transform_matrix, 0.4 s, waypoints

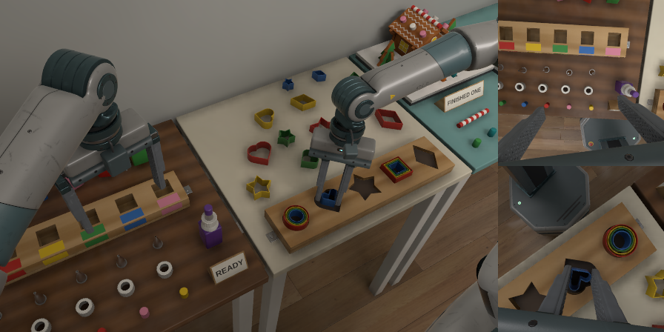R 456 -212 49, -11 17 -98, 83 56 1, 35. L 594 195 253, 0 0 -100, 0 -100 0, 128. Base. Camera 147 314 865, 47 -42 -78, -65 -76 2
right matrix: -0.551 0.827 -0.110 0.456 0.810 0.561 0.171 -0.212 0.203 0.005 -0.979 0.049; gripper: 0.035
left matrix: 1.000 0.000 -0.003 0.594 0.000 -1.000 0.001 0.195 -0.003 -0.001 -1.000 0.253; gripper: 0.128
base: 0.000 0.000 0.000

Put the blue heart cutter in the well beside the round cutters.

right matrix: -0.550 0.828 -0.110 0.456 0.810 0.561 0.171 -0.212 0.203 0.005 -0.979 0.045; gripper: 0.055
left matrix: 1.000 0.000 -0.001 0.594 0.000 -1.000 0.000 0.195 -0.001 0.000 -1.000 0.253
